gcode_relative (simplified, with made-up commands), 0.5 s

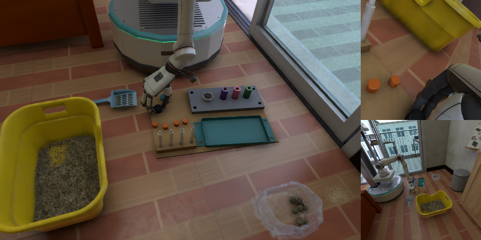R 519 -105 32, -1 -1 -100, 33 -94 0, 33, tips 21 39 177, 34 95 179, 9 93 178, -14 57 94, -30 55 85. Base. Camera 1289 -137 895, -61 11 -78, 14 99 4

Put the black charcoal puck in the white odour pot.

G91 G1 X0.0 Y0.0 Z0.0 A0.0 B0.0 C0.0 S16.3
M100 (thumb) 1.0 10.5 -3.6
M100 (index) -0.5 -4.0 -2.2
M100 (middle) 0.0 -3.5 -2.1
M100 (ring) 0.1 0.1 -7.3
M100 (little) 0.0 2.1 -6.4
